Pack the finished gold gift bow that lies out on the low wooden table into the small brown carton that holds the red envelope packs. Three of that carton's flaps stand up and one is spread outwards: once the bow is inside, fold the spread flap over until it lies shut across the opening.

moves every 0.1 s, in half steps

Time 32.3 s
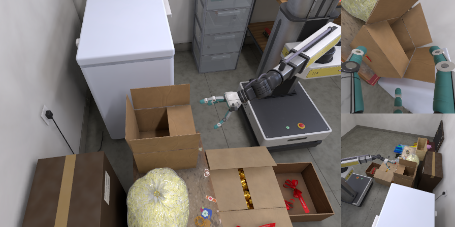C552 R542714424414550491466457584142t500418646i571541647m429541646e614684445

hold
hold
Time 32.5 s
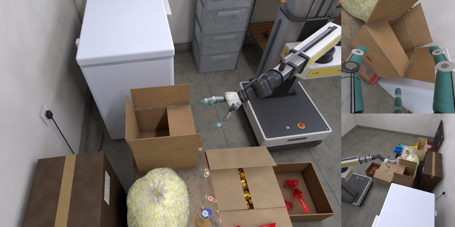C552 R542714424414550491466457584142t500418646i571541647m429541646e615684445

hold
hold
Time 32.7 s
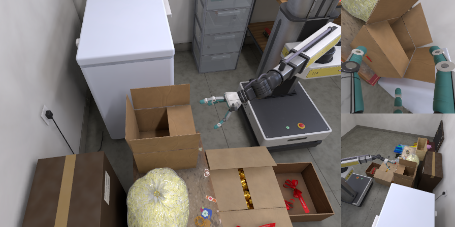C552 R542714424414550491466457584142t500418646i571541647m429541646e614684445

hold
hold
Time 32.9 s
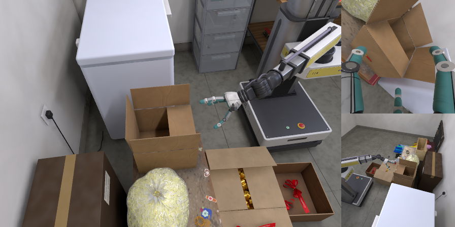C552 R542714424414550491466457584142t500418646i571541647m429541646e614684445

hold
